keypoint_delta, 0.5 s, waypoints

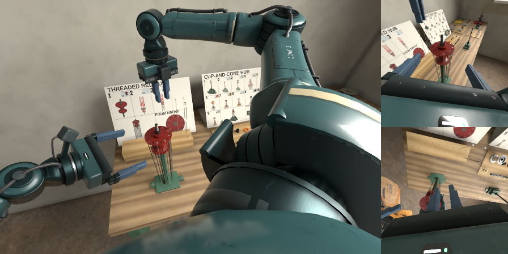R -94 301 472, 1 100 -1, 78 0 63, 22. L -163 345 285, 67 34 66, 63 21 -75, 110. Base. Head -55 43. Camera 659, 0 68 73, 100 0 0

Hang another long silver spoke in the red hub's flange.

R530516586490500545502500457 L500500500 B500500500 E500500
